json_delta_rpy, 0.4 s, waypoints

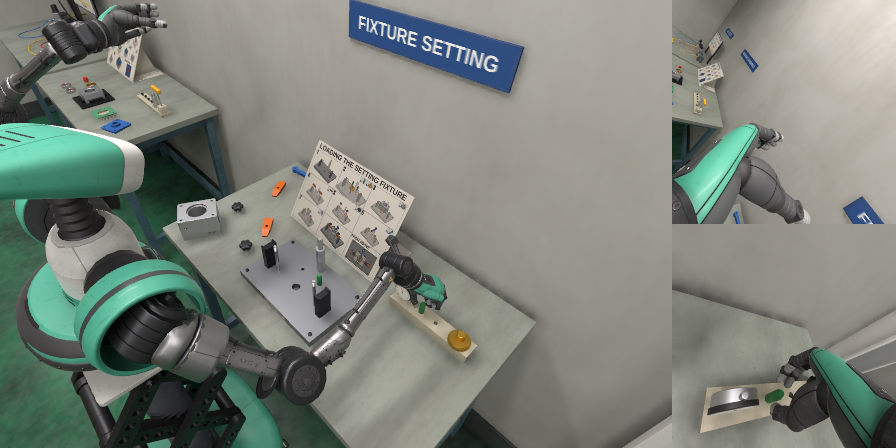R 613 -394 80, 0 0 -100, 83 -56 0, 28, tips 14 25 125, 24 68 125, 7 68 125, -10 40 66, -21 39 60. L 382 335 693, 96 -25 -10, -25 -97 -4, 96, tips 15 12 123, 21 -106 124, 4 -106 125, -13 -107 122, -28 -104 102. Base. Camera 8 -691 963, 50 53 -68, 73 -68 0

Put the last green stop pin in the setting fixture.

{"right": {"position": {"x": 0.2, "y": -0.1, "z": -10.2}, "rotation": {"roll": -0.1, "pitch": -0.1, "yaw": 0.0}, "thumb": {"thumb_x": 0.2, "thumb_y": 0.0, "thumb_z": 0.0}, "ring": {"ring_x": -0.1, "ring_y": -0.1, "ring_z": -0.5}, "little": {"little_x": 0.4, "little_y": -0.1, "little_z": 0.1}}, "left": {"position": {"x": -0.1, "y": 0.0, "z": 0.1}}, "base": {"forward": 0.0, "left": 0.2, "turn_left": 0.0}}
